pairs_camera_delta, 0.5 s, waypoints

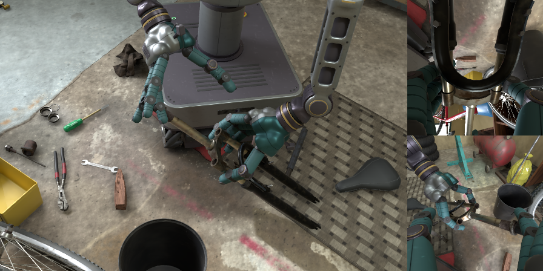R -22 -104 1274, 45 89 -2, -81 40 -42, 202, tips 0 -120 232, 37 164 206, 0 117 235, -37 173 198. L 67 70 1391, -70 49 52, 4 76 -65, 111, tips 0 75 232, 37 -61 234, 0 -64 234, -37 -74 234. Camera 1402, 7 -64 -76

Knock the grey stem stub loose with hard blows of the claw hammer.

R: position x=-14 y=-7 z=-6 rotation rx=+1.7 ry=-2.9 rz=+1.9 thumb thumb_x=+0 thumb_y=+0 thumb_z=+0 index index_x=+0 index_y=+0 index_z=+0 middle middle_x=+0 middle_y=+18 middle_z=-9 ring ring_x=+0 ring_y=-3 ring_z=+2 | L: position x=+4 y=-3 z=-5 rotation rx=+0.6 ry=+0.0 rz=+0.3 grip=-15 thumb thumb_x=+0 thumb_y=-21 thumb_z=-1 index index_x=+0 index_y=+5 index_z=+0 middle middle_x=+0 middle_y=+8 middle_z=+0 ring ring_x=+0 ring_y=+14 ring_z=+0
